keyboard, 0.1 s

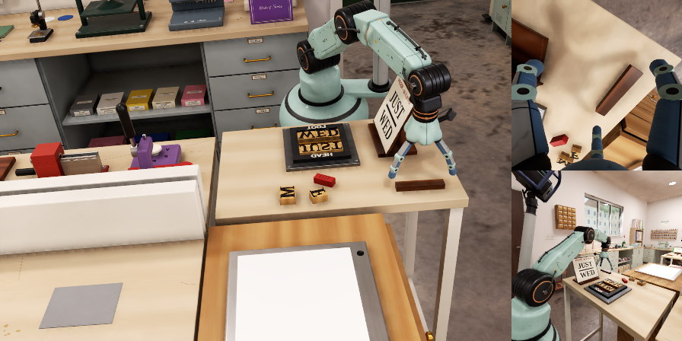R 347 849 1250, 0 99 14, -4 14 -99, 142, tips 0 -87 143, 76 44 143, -76 44 143. Base. Camera 904, -6 55 83, 100 10 0

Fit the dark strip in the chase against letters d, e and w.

> f7
